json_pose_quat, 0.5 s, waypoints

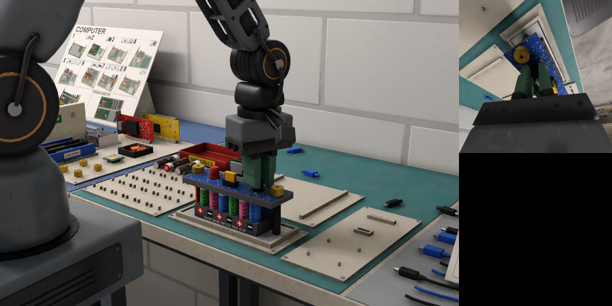R 435 -118 901, -1 0 -100, -91 41 1, 14. Base. Camera -319 -603 1213, 78 56 -29, 58 -81 -1
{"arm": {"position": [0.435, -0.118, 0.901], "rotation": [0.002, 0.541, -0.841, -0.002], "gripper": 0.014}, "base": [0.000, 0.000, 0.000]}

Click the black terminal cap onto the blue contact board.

{"arm": {"position": [0.435, -0.118, 0.905], "rotation": [0.003, 0.541, -0.841, -0.004], "gripper": 0.029}}
